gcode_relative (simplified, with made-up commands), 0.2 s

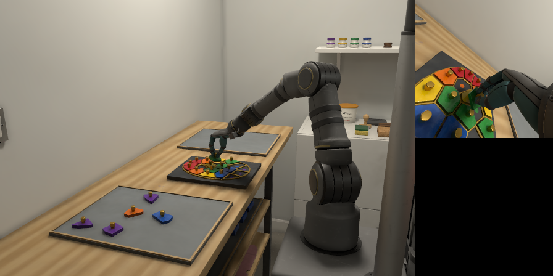R 478 -314 72, 21 -4 -98, 92 -33 21, 5, tips 13 31 104, 20 48 105, 5 48 105. Base. Camera 37 919 512, 34 -90 -28, -94 -35 -2

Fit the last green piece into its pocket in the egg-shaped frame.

G91 G1 X-0.6 Y-15.4 Z-9.6 A-0.1 B-0.4 C0.6 S0.0
M100 (thumb) 0.0 1.3 -0.5
M100 (middle) 0.1 -0.9 -0.5
